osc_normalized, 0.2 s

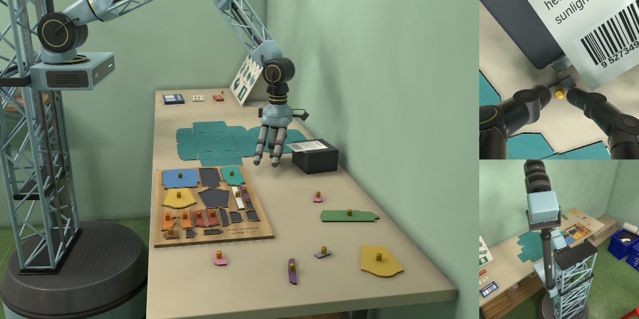R 800 -226 24, 0 -1 -100, -37 -93 1, 17, tips 0 -21 176, 30 124 157, 0 19 178, -30 121 160. Base. Camera 649 -1738 582, 2 93 -36, 100 -2 0

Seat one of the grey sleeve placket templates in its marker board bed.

[0.000, -0.001, -0.016, 0.000, 0.000, 0.000, 0.90, 0.000, 0.016, 0.000, 0.000, 0.000, 0.000, 0.000, -0.016, 0.001, 0.000, 0.000, 0.000, 0.000, 0.000, 0.000]
